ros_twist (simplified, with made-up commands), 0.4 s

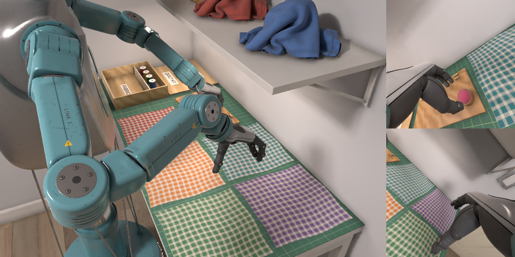R 383 -403 1030, 0 0 -100, 100 0 0, 96, tips 15 -12 123, 21 106 124, 4 106 125. L 536 40 881, 0 0 -100, -97 -25 0, 54, tips 15 -12 125, 22 -81 125, 4 -81 126. Base. Camera 53 -920 1587, 31 74 -59, 91 -41 -4

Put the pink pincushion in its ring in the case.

right_twist: {linear: {x: 0.000, y: 0.000, z: 0.000}, angular: {x: 0.00, y: 0.00, z: 0.00}}
right_gripper: {position: 0.096}
right_thumb: {thumb_x: 0.000, thumb_y: 0.000, thumb_z: 0.000}
right_index: {index_x: 0.000, index_y: 0.000, index_z: 0.000}
right_middle: {middle_x: 0.000, middle_y: 0.000, middle_z: 0.000}
left_twist: {linear: {x: 0.002, y: -0.007, z: -0.081}, angular: {x: 0.00, y: 0.00, z: 0.00}}
left_gripper: {position: 0.054}
left_thumb: {thumb_x: 0.000, thumb_y: 0.000, thumb_z: 0.000}
left_index: {index_x: 0.000, index_y: 0.000, index_z: 0.000}
left_middle: {middle_x: 0.000, middle_y: 0.000, middle_z: 0.000}
cmd_vel: {linear: {x: 0.000, y: 0.000}, angular: {z: 0.000}}
